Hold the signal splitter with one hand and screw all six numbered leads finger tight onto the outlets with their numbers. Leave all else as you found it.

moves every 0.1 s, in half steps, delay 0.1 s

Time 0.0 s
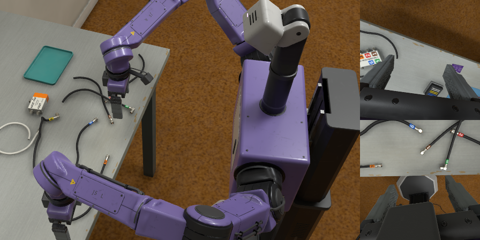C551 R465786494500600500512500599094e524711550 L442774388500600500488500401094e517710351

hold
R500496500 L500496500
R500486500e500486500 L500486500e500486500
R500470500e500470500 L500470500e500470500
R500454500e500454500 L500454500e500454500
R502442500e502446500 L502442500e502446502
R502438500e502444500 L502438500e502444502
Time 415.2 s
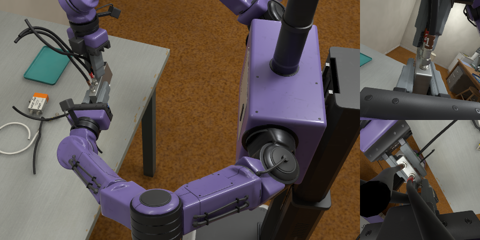C551 R454730470512598483422520559011e512681534 L456738469516499599596475485024e495703355

R502500500500500498500
hold
R502498500500498498510
R502498500494474498505
R500500500486440499500
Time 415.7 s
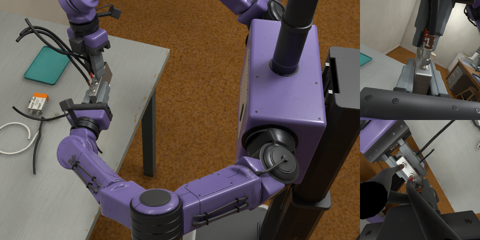C551 R454730470512598483422520559021e512680534 L456738469515500599595474485024e495703355

R500502502478414499500
R500502502474400501500
R500500500474398501500e469550485
R502500498474398501500
R502500498480422501500
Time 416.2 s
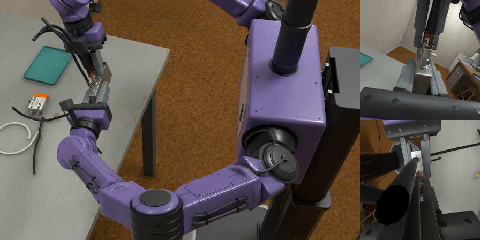C551 R454730471524595479403525502016e507688533 L456738469515500599596475485024e495703355

R502502500490456500500
hold
R502500500500496500500
hold
hold
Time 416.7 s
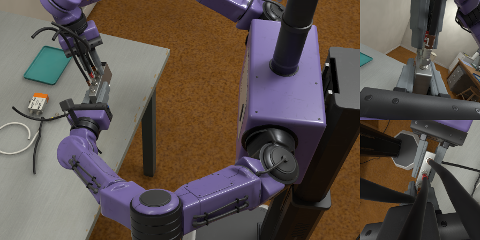C551 R454730471532593480409524466016e504693530 L456738469515500599596475485024e495703355

hold
hold
R502500500510536502484
R502500500520570501500
R502498502526596501500e527462529
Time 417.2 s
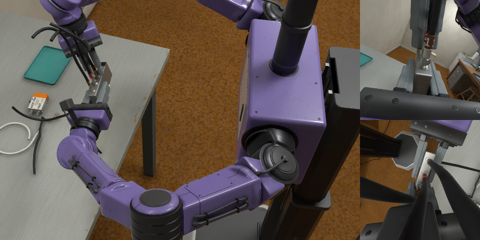C551 R454730470531593479407524471011e505692530 L456738469515500599596475485024e495703355

R502498502528602499500
R502498500528604499500
R502500500526598499500
R502500500518568499500
R502498500510534500500
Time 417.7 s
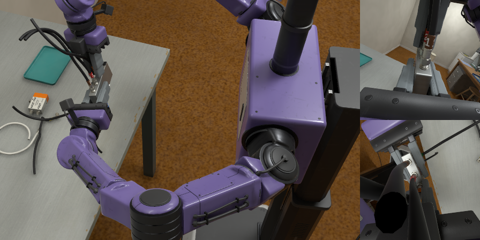C551 R454730470515597481414522546011e511682534 L456738469516499599596475485024e495703355

hold
hold
hold
R502500500500500500500
R502500500500496500510
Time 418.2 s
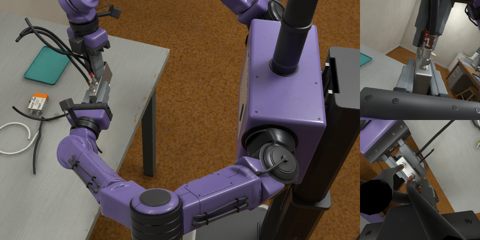C551 R454730471512598483422520560011e512680533 L456738469515499599596474485024e495703355

R502500500492468500505e488522507
R502498502484434499500
R500500502478410499500
R500502502474400499500
R500502498474396499500e469550483
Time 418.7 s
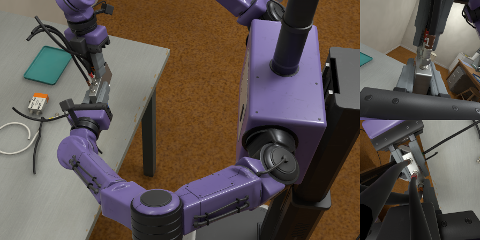C551 R454730471518596480408523531016e510684534 L456738469515500599596474485024e495703355

R502502498474400501500
R502500498482428501500
R502500500492462500500
hold
R502500500
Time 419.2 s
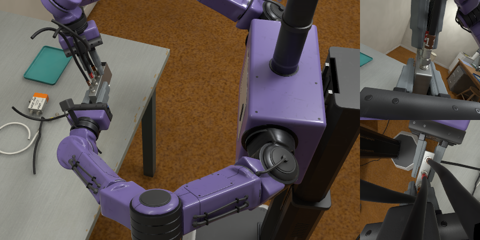C551 R454730471531593480408524468016e504692530 L456738469515500599596475485024e495703355

hold
hold
R500500500508536500484
R500500500518570501500e517476523
R502498500524596501500
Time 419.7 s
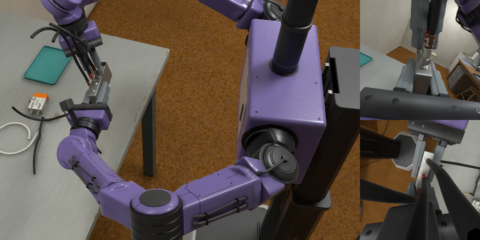C551 R454730470529593479406525477016e505692531 L456738469515500599596475485024e495703355

R502498500526602501500
R502498500526604499500
R500500500526598499500e528454499
R502500500518568499500
hold
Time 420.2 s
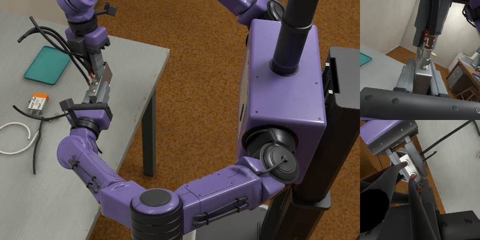C551 R454730470512598482420521556012e512681534 L456738469515499599596475485024e495703355

hold
R500500500500502498500
hold
hold
hold
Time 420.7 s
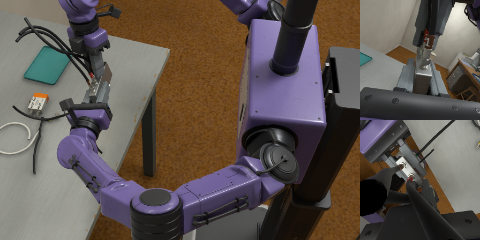C551 R454730471512598482423520560012e512680534 L456738469515500599595474485024e495703355

hold
hold
R502500500492464500510
R502500500482430501504
R502500500476404501500
R500500502474398501500e468552493
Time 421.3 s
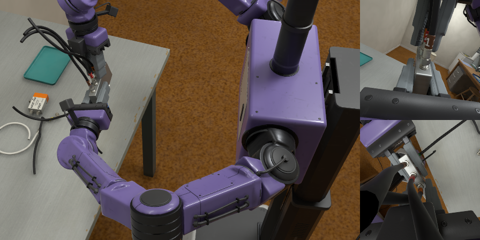C551 R454730470515597481413522544015e511683534 L456738469515500599596474485024e495703355

R500500500474396501500
R500502500476402501500
R502502498484432501500
R502500498492464500500
R502500500
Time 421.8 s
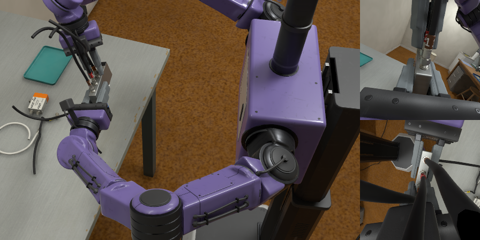C551 R454730471530593479407523471016e505692531 L456738469515500599596475485024e495703355

hold
hold
hold
R502500500512536499484
R502498500520572499500e517474519
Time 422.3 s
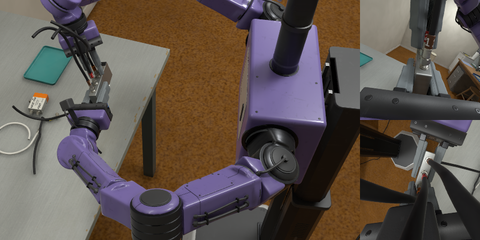C551 R454730471531593479409523467016e504692530 L456738469515500599596475485024e495703355

R502498500526596499500
R504498500526602501500
R502498500528602501500e530452509
R502500500526598499500
R502500500518568499500
